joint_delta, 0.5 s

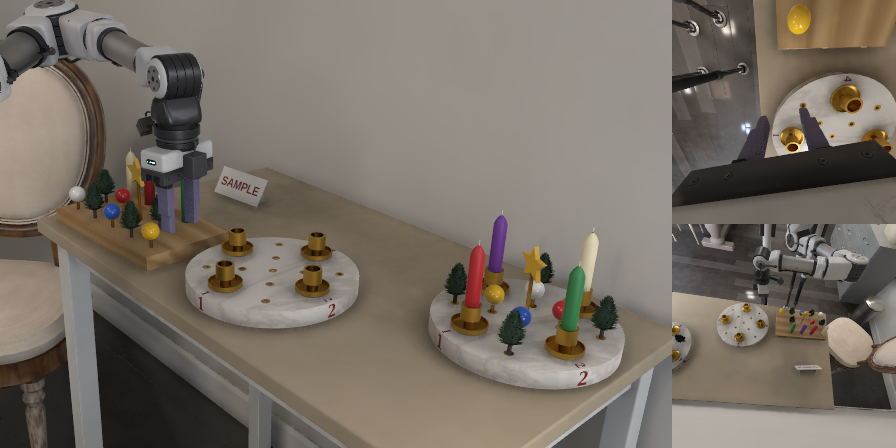R joints -33 101 85 137 79 85 161, 502 -198 118, 0 -1 -100, 100 9 0, 42. Torso joints 611. Base. Camera -282 -1055 575, 76 54 -37, 60 -80 5

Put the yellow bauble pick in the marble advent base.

R500501498501499500499500 B469503500
